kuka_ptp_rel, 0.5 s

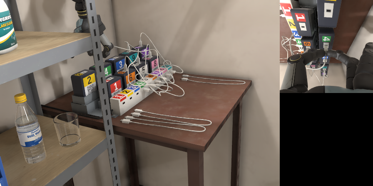R joints 27 76 40 71 111 -57 -140, 869 -153 187, 1 -25 -97, 99 -10 4, 4, tips 0 -15 158, 30 121 161, 0 12 161, -30 123 159. Torso joints 820. Base. Camera 191 822 484, 43 -82 -37, -90 -43 -9

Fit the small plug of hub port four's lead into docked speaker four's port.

PTP_REL {A1 -0.13, A2 0.25, A3 -0.02, A4 -0.28, A5 -0.05, A6 0.00, A7 -0.01}
GRIP(0.0)
